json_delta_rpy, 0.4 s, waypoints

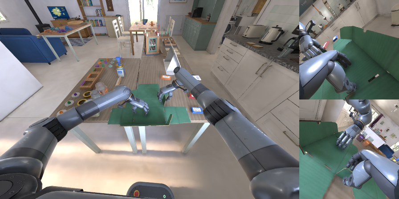R 674 -69 876, -1 8 -100, -10 99 8, 30, tips 17 24 123, 26 71 124, 6 72 124, -15 72 121. L 564 103 838, 1 -1 -100, -5 100 -1, 58, tips 13 -10 123, 27 -84 125, 6 -86 124, -16 -86 121. Base. Head 4 45. Camera 126 4 1421, 70 5 -71, 7 -100 0

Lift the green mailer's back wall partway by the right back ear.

{"right": {"position": {"x": 3.0, "y": 1.2, "z": -3.1}, "rotation": {"roll": -0.1, "pitch": 0.2, "yaw": 0.0}, "grip": 0.20, "thumb": {"thumb_x": 0.0, "thumb_y": 5.1, "thumb_z": 0.2}, "index": {"index_x": -0.2, "index_y": -6.2, "index_z": 0.1}, "middle": {"middle_x": 0.0, "middle_y": -7.5, "middle_z": 0.3}, "ring": {"ring_x": 0.3, "ring_y": -7.9, "ring_z": -0.1}}, "left": {"position": {"x": -3.7, "y": 3.6, "z": -21.3}, "rotation": {"roll": -0.7, "pitch": 1.0, "yaw": 0.2}, "grip": 0.64, "thumb": {"thumb_x": 3.9, "thumb_y": 1.8, "thumb_z": 0.9}, "index": {"index_x": 0.1, "index_y": -1.6, "index_z": 0.5}, "middle": {"middle_x": 0.0, "middle_y": -0.1, "middle_z": 0.1}, "ring": {"ring_x": 0.3, "ring_y": 0.3, "ring_z": 0.0}}, "head": {"pan": -0.1, "tilt": 0.1}}
